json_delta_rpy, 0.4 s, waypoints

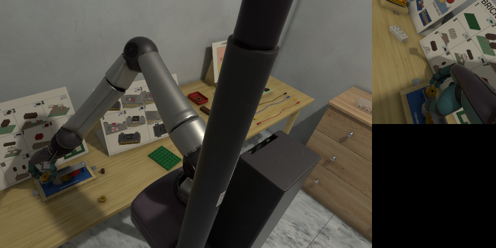R 533 277 834, -1 0 -100, 76 65 -1, 37, tips 15 21 124, 24 73 125, 6 72 125, -10 40 66, -22 39 59. Base. Camera -192 380 1621, 53 -59 -61, -66 -74 14

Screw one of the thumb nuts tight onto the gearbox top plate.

{"arm": {"position": {"x": 2.2, "y": -1.1, "z": 1.0}, "rotation": {"roll": 0.8, "pitch": -0.7, "yaw": 63.7}, "thumb": {"thumb_x": 0.0, "thumb_y": 0.1, "thumb_z": 0.0}, "index": {"index_x": 0.0, "index_y": 0.6, "index_z": 0.0}, "middle": {"middle_x": 0.0, "middle_y": 0.6, "middle_z": 0.0}, "ring": {"ring_x": -0.1, "ring_y": 0.2, "ring_z": -0.2}, "little": {"little_x": 0.5, "little_y": 0.0, "little_z": -0.6}}, "base": {"forward": 0.0, "left": 0.1, "turn_left": 0.0}}
